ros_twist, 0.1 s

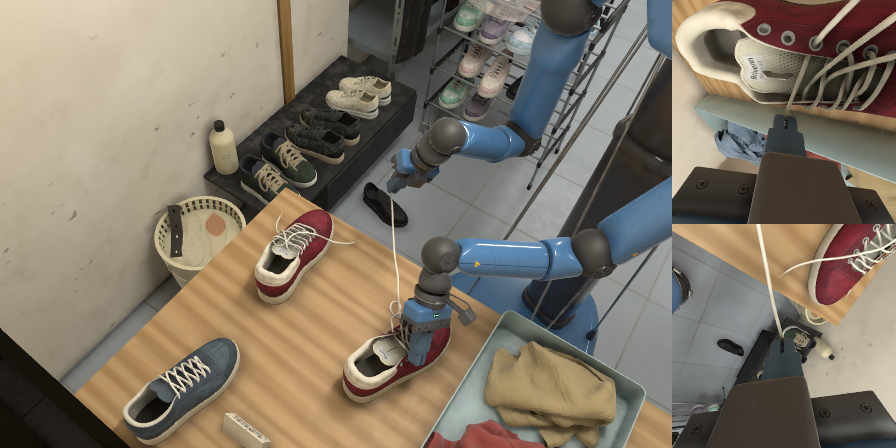R 409 -294 979, 25 -35 -90, 83 -40 39, 2. L 619 56 923, 47 40 -79, -88 16 -44, 2. Base. Camera 1045 342 2039, -35 -47 -81, -82 57 2

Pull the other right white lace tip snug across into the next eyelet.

right_twist: {linear: {x: 0.000, y: 0.000, z: 0.000}, angular: {x: 0.00, y: 0.00, z: 0.00}}
right_gripper: {position: 0.000}
left_twist: {linear: {x: 0.005, y: 0.006, z: -0.007}, angular: {x: 0.00, y: 0.00, z: 0.00}}
left_gripper: {position: 0.013}
cmd_vel: {linear: {x: 0.000, y: 0.000}, angular: {z: 0.00}}
